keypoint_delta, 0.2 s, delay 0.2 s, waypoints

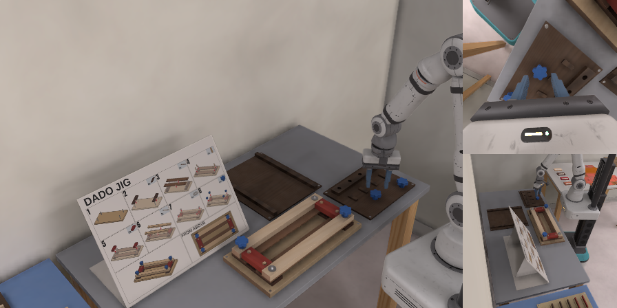R 439 1003 1326, 0 100 0, -99 0 15, 46. Base. Camera 1922, -2 55 84, 100 4 0

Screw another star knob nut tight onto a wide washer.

R499530497502500501502500503 B500500500
